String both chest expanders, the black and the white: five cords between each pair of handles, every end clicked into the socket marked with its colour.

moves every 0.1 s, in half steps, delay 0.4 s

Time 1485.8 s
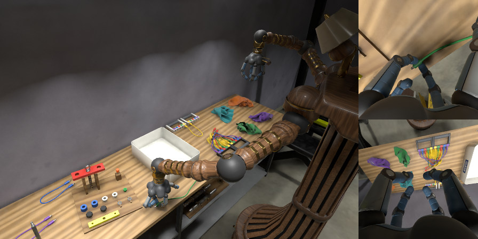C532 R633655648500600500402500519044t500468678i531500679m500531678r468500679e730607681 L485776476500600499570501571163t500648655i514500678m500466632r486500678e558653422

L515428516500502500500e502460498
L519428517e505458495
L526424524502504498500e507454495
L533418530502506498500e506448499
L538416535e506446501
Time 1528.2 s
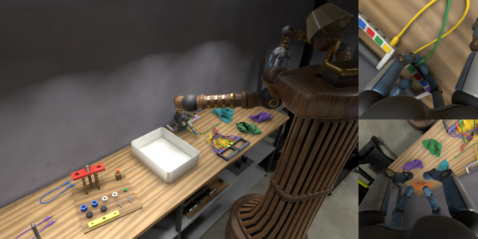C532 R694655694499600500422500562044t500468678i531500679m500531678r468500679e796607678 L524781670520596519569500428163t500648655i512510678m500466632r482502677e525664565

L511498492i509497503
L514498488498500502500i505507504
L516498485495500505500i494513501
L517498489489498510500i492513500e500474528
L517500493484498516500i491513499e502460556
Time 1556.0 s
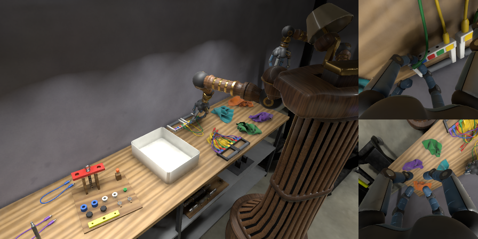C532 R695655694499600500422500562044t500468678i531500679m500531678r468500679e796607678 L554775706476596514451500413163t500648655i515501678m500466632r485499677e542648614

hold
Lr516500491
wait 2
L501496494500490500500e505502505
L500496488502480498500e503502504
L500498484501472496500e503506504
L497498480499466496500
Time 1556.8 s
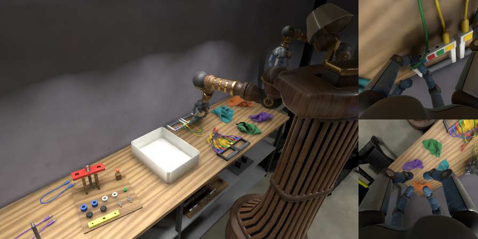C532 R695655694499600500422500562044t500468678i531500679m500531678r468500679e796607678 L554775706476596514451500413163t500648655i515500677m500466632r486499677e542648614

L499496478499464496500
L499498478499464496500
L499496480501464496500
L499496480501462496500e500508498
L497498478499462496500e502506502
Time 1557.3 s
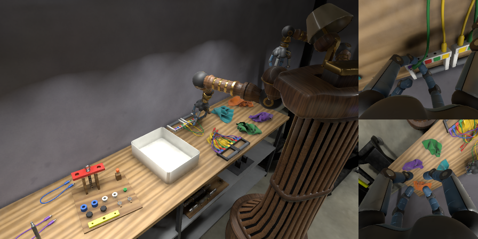C532 R695655694499600500422500562044t500468678i531500679m500531678r468500679e796607678 L554775702476597508474502404163t500648655i515500677m500466632r486499677e542648613

L497498478500464498500
L497498478499464496500
L497496478499464496500
L497496478499464496500e497510494
L501498478501464496500e497504494
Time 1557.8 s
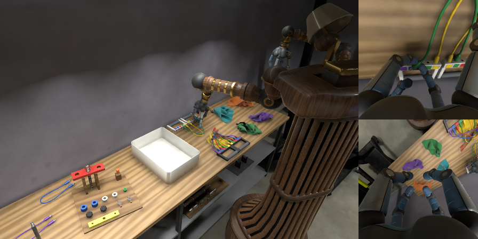C532 R695654694499600500422500562044t500468678i531500679m500531678r468500679e796607678 L553775696479598501510503401163t500648655i515500677m500466632r486499677e541650611

L499498478501464496500
L497496478499464496500
L497498478499464496500
L497500480499464496500
L497512482500472498500
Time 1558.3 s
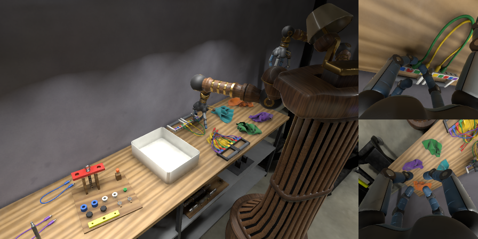C532 R694654694499600500422500562044t500468678i531500679m500531678r468500679e796607678 L552775690483598494544502410163t500648655i515500677m500466632r486499677e539651608

L500524488500484498500e505520503
L503526493500492498500e507520507
L502520498e507518507
L502510500
L502502498
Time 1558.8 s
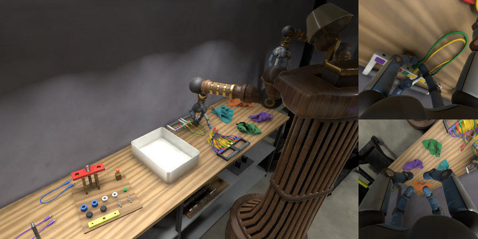C532 R694655694499600500422500562044t500468678i531500679m500531678r468500679e796607679 L551777685489599490569500428163t500648655i515500677m500466632r486499677e537654604

L502498498502500502500
hold
hold
hold
hold
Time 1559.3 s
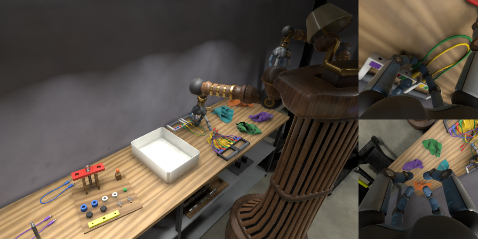C532 R695655694499600500422500562044t500468678i531500679m500531678r468500679e796607678 L551781685490599489571500430163t500648655i515500677m500466632r486499677e537657605

L496498503502496498500
L493500505505490495500
L491502507507488495500
L489502508507488495500
L489500508504492497500
L493500505
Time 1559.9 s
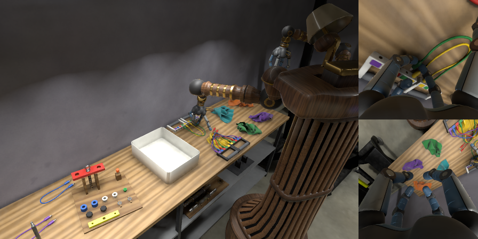C532 R695655694499600500422500562044t500468678i531500679m500531678r468500679e796607678 L551781686491599491573500431163t500648655i515500677m500466632r486499677e537657604

hold
hold
hold
hold
hold
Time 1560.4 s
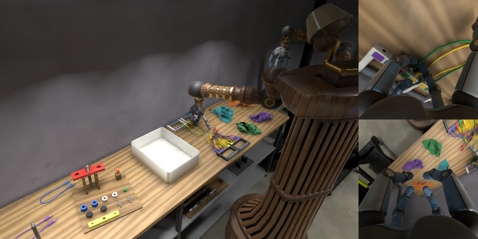C532 R694655694499600500422500562044t500468678i531500679m500531678r468500679e796607678 L548782688494600494578500437163t500648655i515500677m500466632r486499677e536660602

L502498500
hold
hold
hold
L500496498
hold
L500496500
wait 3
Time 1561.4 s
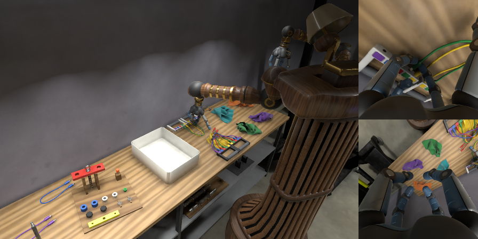C532 R694655694499600500422500562044t500468678i531500679m500531678r468500679e796607678 L548782688494600494577501437163t500648655i515500677m500466632r486499677e536660602

hold
hold
L504498497
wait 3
L500496500
L498496502
L498498502
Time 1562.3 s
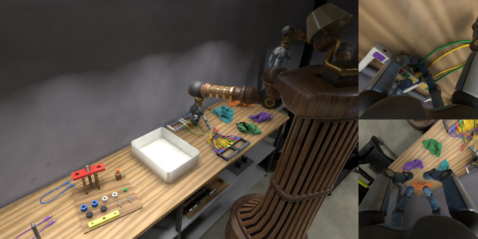C532 R694655694499600500422500562044t500468678i531500679m500531678r468500679e796607678 L548782688494600494577501437163t500648655i515500677m500466632r486499677e536660602

L498498500
L498498500
L498498502
L498498502
hold
L500498500
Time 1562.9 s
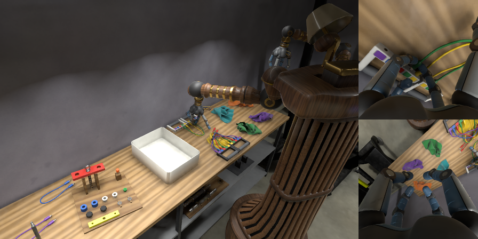C532 R695655694499600500422500562044t500468678i531500679m500531678r468500679e796607678 L547781689494600494577501437163t500648655i515500677m500466632r486500677e537660603

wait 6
L498498500
L496498503
L496498503
L496498503
hold
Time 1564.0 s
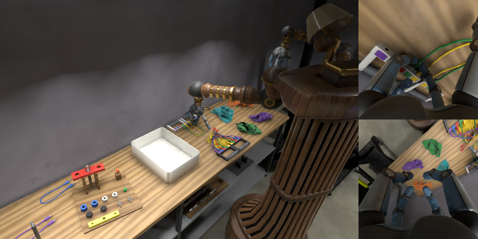C532 R695655694499600500422500562044t500468678i531500679m500531678r468500679e796607678 L547781689494600494578501437163t500648655i515501677m500466632r486501677e537660603

hold
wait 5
L496500503
L494500503
L494498503502502500500
L495498505
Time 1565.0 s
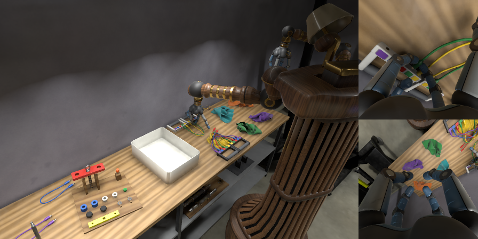C532 R695655694499600500422500562044t500468678i531500679m500531678r468500679e796607678 L546781690494600494578500437163t500648655i515503677m500466632r486502677e537660603

hold
hold
L496498501500500502500
hold
hold
